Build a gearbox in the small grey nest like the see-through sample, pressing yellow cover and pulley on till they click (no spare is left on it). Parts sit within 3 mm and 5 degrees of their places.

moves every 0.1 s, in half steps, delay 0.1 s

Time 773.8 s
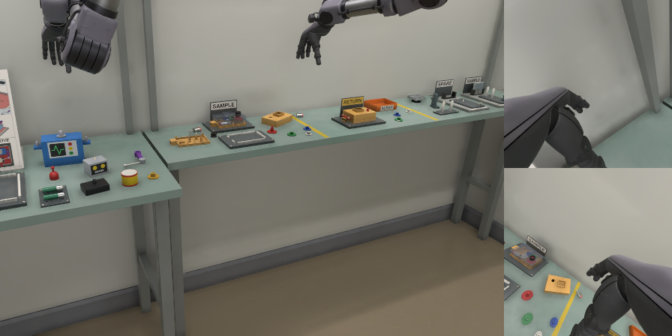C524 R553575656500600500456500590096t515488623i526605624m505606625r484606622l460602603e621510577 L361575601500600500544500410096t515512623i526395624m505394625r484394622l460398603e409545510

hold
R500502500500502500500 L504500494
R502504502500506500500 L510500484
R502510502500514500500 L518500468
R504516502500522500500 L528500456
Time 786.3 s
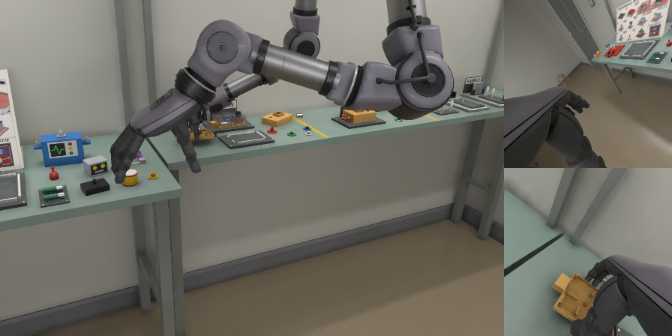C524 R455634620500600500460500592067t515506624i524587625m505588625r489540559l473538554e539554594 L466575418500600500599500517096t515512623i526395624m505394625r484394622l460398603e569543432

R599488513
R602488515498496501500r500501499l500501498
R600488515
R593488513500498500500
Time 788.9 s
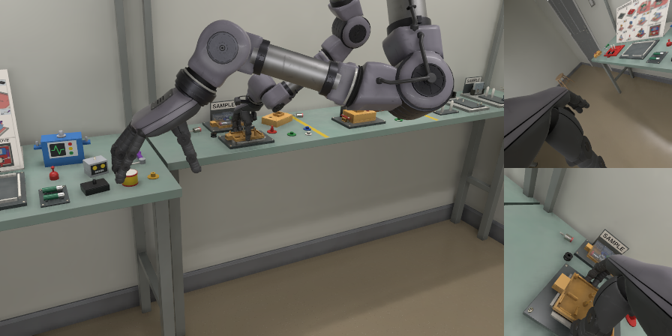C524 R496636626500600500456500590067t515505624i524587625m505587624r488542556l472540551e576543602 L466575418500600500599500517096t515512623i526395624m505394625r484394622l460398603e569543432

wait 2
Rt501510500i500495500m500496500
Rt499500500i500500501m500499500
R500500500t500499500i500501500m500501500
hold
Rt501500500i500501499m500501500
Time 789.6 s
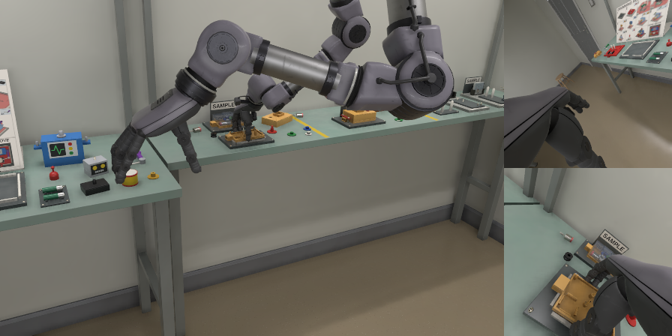C524 R496636626500600500456500590070t515503624i524588625m505588624r488542556l472540551e576543602 L466575418500600500599500517096t515512623i526395624m505394625r484394622l460398603e569543432

Rt500499500i500502500m500502500
Rt500496500i500505500m500506500
Rt500495500i500505500m500508500r500498505l500499504
Rt500497500m500505501r500497506l501497505
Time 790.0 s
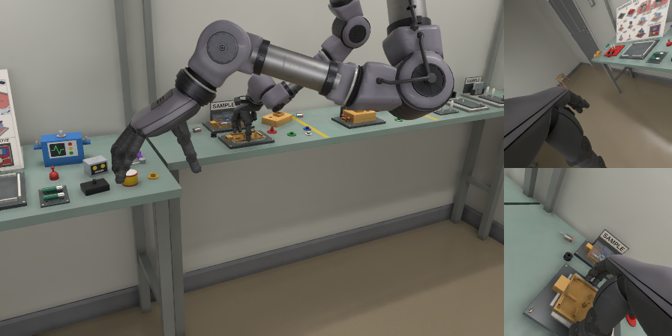C524 R496636626500600500456500590076t515501624i525592625m505592624r488542556l472540551e576543602 L466575418500600500599500517096t515512623i526395624m505394625r484394622l460398603e569543432

Rm500501501r500498507l501498506
R500492500t500501500r500500505l500499505
R500486500r500500504
R500484500l500500502
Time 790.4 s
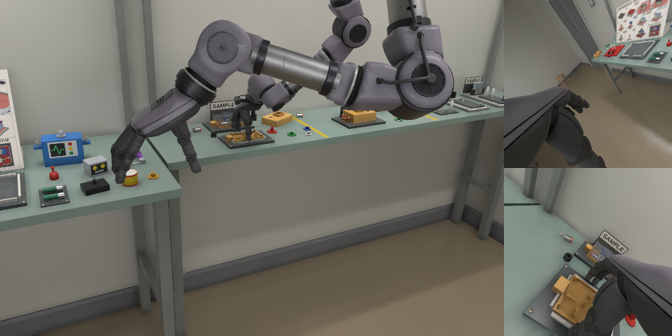C524 R496635626500600500456500590081t515499624i525594625m505595625r489540564l473537558e576543603 L466575418500600500599500517096t515512623i526395624m505394625r484394622l460398603e569543432

R500484500
R500490500
hold
hold
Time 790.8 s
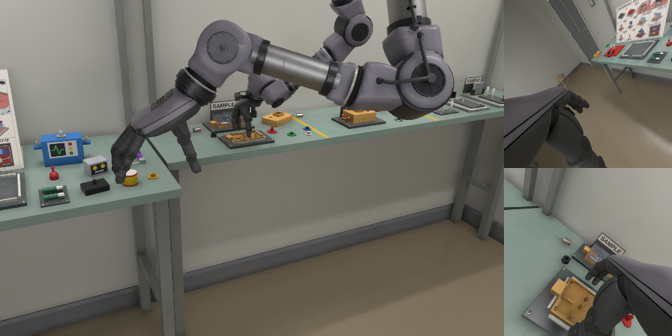C524 R496632626500600500456500590080t515499624i525594625m505595625r489540566l473537559e577542603 L466575418500600500599500517096t515512623i526395624m505394625r484394622l460398603e569543432

hold
Rt500499501i500502501m500494499
Rt500495500i501505501m500473491
Rt500492499i501508500m500458474
Rt500491499i501508499m500461458
Rt500493499m500476460
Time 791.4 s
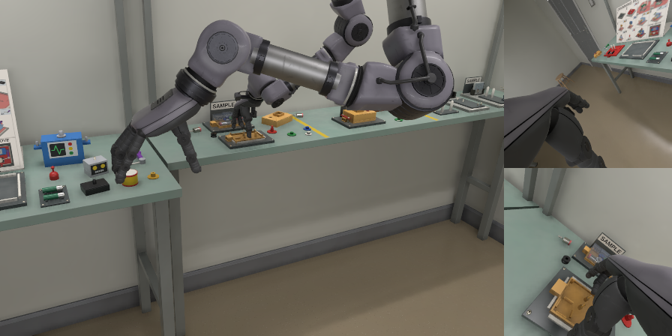C524 R496632626500600500456500590072t515493624i526601625m505559608r489540566l473537559e577542603 L466575418500600500599500517096t515512623i526395624m505394625r484394622l460398603e569543432

hold
hold
Rm500499497
Rt500501501i500498501m500500499
